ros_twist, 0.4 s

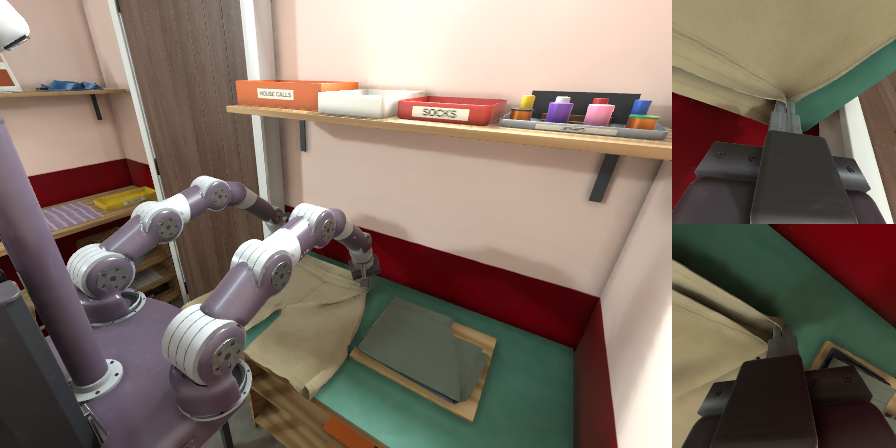R 679 -182 47, 38 0 -93, 62 -74 25, 2. L 683 178 47, 39 0 -92, -17 98 -8, 2. Base. Camera -145 -588 717, 75 50 -43, 56 -83 1

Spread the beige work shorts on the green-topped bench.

right_twist: {linear: {x: 0.055, y: 0.001, z: -0.027}, angular: {x: 0.01, y: -0.25, z: 0.00}}
right_gripper: {position: 0.000}
left_twist: {linear: {x: 0.054, y: 0.000, z: -0.028}, angular: {x: -0.01, y: -0.24, z: 0.00}}
left_gripper: {position: 0.003}
cmd_vel: {linear: {x: 0.000, y: 0.000}, angular: {z: 0.000}}
